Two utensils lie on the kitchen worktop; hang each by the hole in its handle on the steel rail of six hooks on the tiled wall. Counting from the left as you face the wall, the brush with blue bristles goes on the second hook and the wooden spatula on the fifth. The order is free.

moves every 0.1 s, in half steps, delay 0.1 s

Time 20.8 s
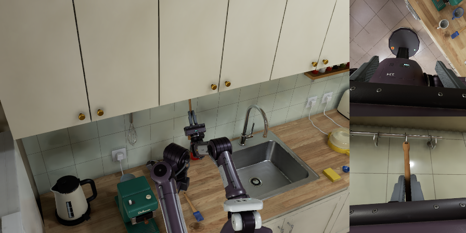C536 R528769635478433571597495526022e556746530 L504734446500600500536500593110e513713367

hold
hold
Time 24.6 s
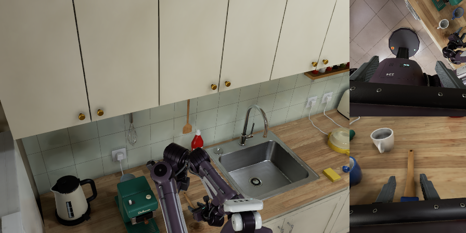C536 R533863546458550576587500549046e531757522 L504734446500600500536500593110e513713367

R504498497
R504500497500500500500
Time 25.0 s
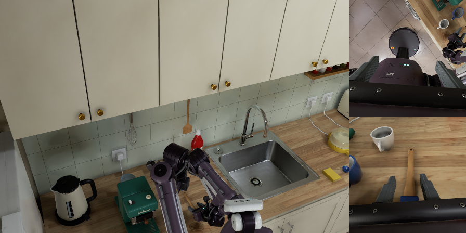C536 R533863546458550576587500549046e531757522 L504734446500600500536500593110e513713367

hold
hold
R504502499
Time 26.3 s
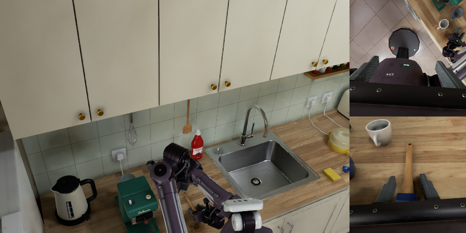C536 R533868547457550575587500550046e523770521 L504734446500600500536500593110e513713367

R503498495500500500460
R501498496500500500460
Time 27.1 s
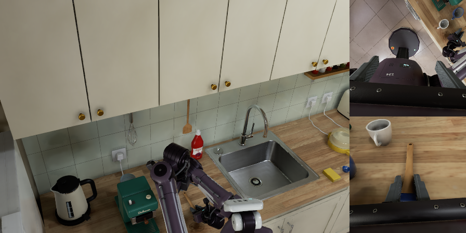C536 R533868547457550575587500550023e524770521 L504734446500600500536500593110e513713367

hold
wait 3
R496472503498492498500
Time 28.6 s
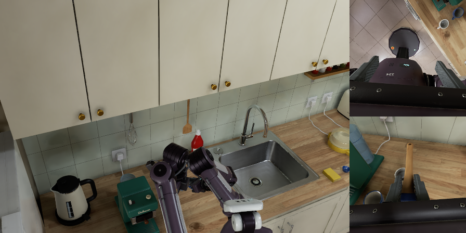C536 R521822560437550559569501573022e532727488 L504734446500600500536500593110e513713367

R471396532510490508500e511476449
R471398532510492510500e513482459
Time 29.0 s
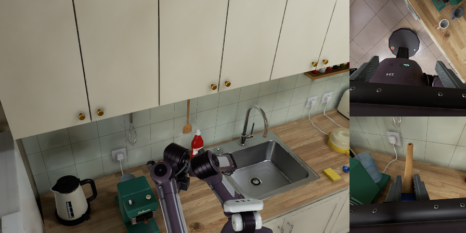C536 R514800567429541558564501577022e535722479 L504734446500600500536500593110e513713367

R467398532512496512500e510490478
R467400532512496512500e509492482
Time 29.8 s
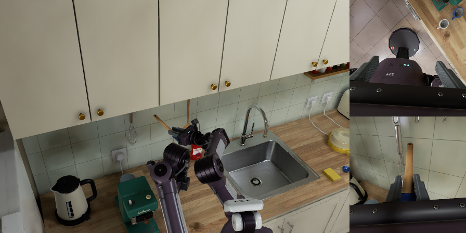C536 R498757584422517560560496580022e536721473 L504734446500600500536500593110e513713367

R465432531509504506500
R471454533504504501500
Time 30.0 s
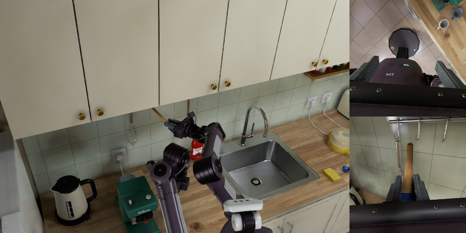C536 R493748587422512562561495579022e535722473 L504734446500600500536500593110e513713367

R480476538499502496500
R488488535
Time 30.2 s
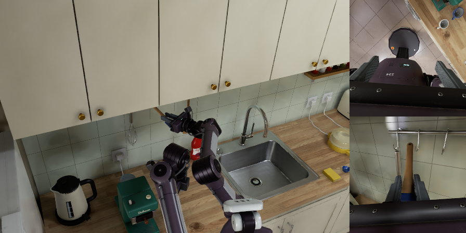C536 R490744592423512562562494578022e534722476 L504734446500600500536500593110e513713367

R492492526498500498500
R496498511495500495500
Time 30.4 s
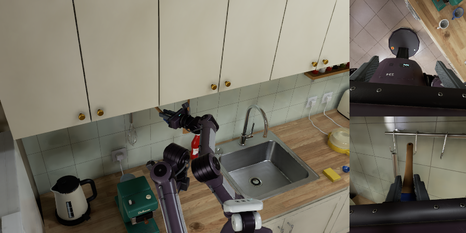C536 R488743596423514562562494578022e534723479 L504734447500600500536500593110e513713367

R500502498495500493500
R503502493
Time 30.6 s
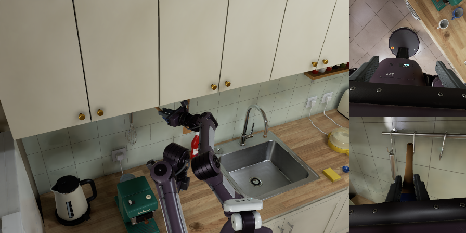C536 R488744597423517562562494578022e534723479 L504734447500600500536500593110e513713367

hold
hold
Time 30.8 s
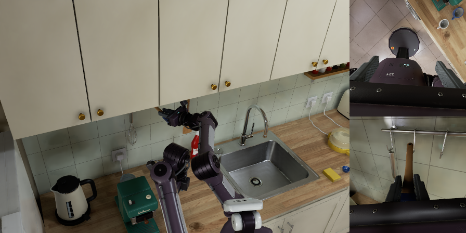C536 R488744597424518562562494578022e534723479 L504734446500600500536500593110e513713367

hold
hold
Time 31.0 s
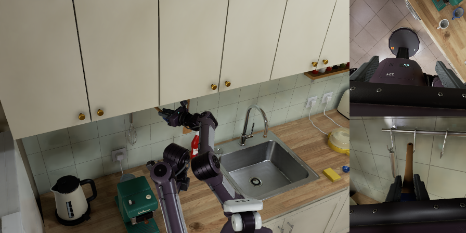C536 R488744597424518562562494578022e534723480 L504734446500600500536500593110e513713367

hold
R503496495
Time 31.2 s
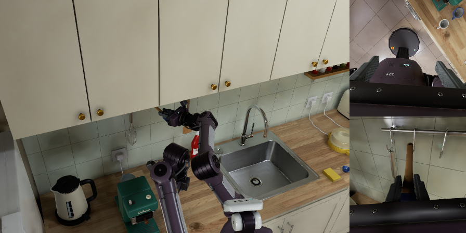C536 R488744597424518562562494578022e534723480 L504734447500600500536500593110e513713367

R505496495
R505498495498500498500
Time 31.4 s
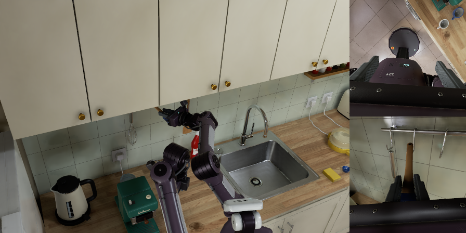C536 R488744597424518562562494578022e534723480 L504734446500600500536500593110e513713367

R503500495
R501500496
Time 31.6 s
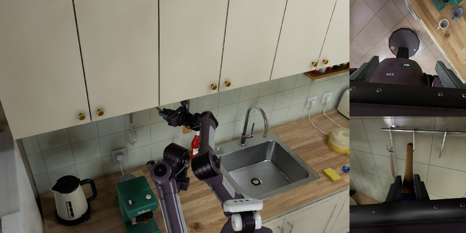C536 R488744597424519562562495578022e534723480 L504734446500600500536500593110e513713367

R501502496500500498500e502500502
R501500496497500496500
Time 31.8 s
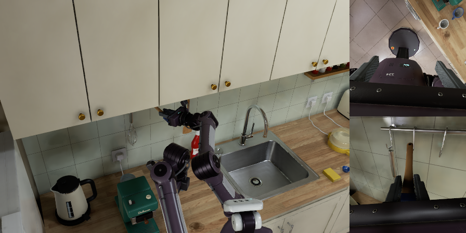C536 R488745597424520562562495578022e535723480 L504734446500600500536500593110e513713367

R502498498497500496500
R502500498497500496500
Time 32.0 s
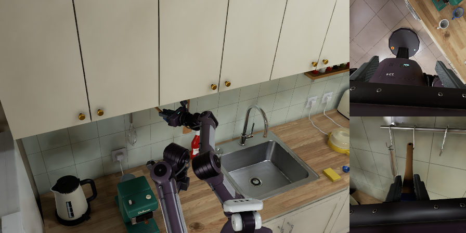C536 R488745597424522561562495578022e535722480 L504734446500600500536500593110e513713367

R501502496495500497500
R501502496497500496500
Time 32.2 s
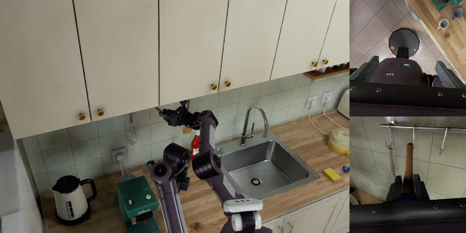C536 R488745597424524561562495578022e535723480 L504734446500600500536500593110e513713367

R501502496
R503502495500500498500
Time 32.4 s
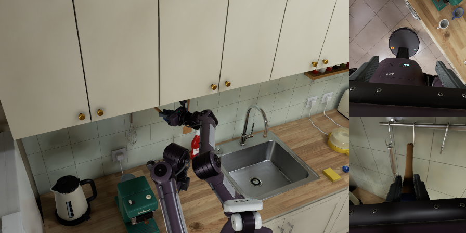C536 R488746597425525561562495578022e535723480 L504734446500600500536500593110e513713367

hold
hold
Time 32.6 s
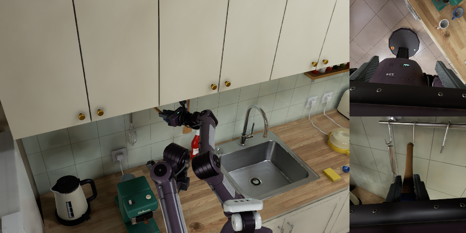C536 R488746597425526561562495578022e535723480 L504734446500600500536500593110e513713367

R500504498503500506500
R500512500506500513500
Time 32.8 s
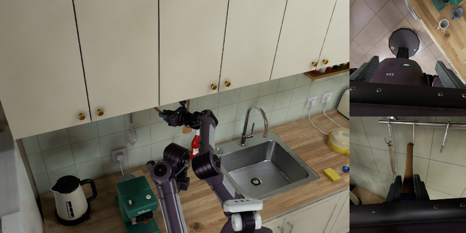C536 R488746597425525561562495578022e535723480 L504734446500600500536500593110e513713367

R496522501513500516500
R492528501520504519500
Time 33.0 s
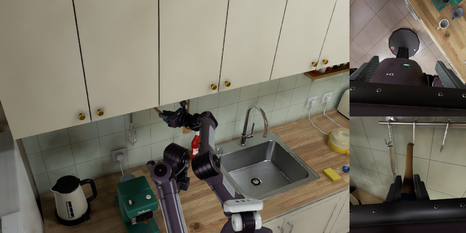C536 R488748597424519562562496578022e534724481 L504734446500600500536500593110e513713367

R490528502522506520500
R488526500524508518500
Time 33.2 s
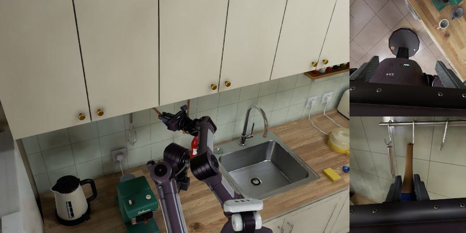C536 R487752598424508564564494577022e531725480 L504734447500600500536500593110e513713367

R488524502523510516500e482514499
R486522502521512517500e488510502
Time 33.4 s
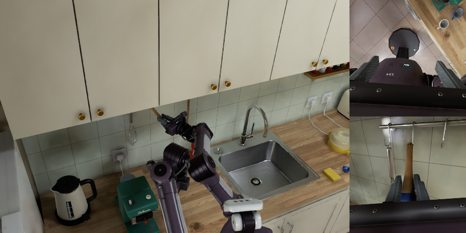C536 R485755599426497567567492574022e529727480 L504734447500600500536500593110e513713367

R486520502521510517500e496506513
R487520504523510514500
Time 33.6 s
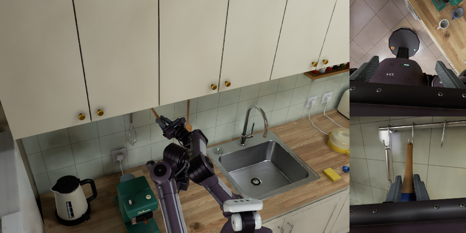C536 R484758599429487570571490570022e528728481 L504734446500600500536500593110e513713367

R487520508525510514500
R486520511525508514500
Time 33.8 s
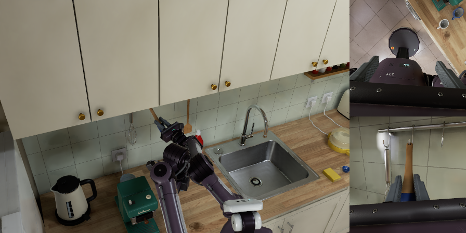C536 R482760600433477571574488566022e530727486 L504734446500600500536500593110e513713367

R486518513524506512500
R489516516524504512500
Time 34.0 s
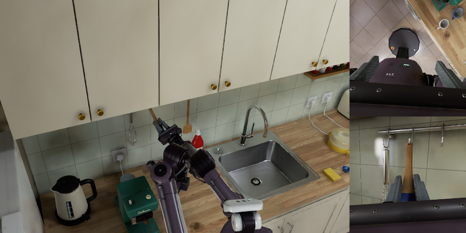C536 R480762602437466570577486563022e533728494 L504734446500600500536500593110e513713367

R489516518526502512500
R489514520528500511500
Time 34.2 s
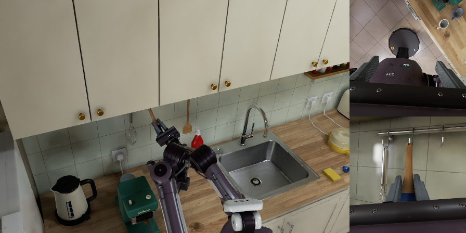C536 R479764604439457567578484560022e534732502 L504734447500600500536500593110e513713367

R490514524526498512500
R490514524524496512500e497562565
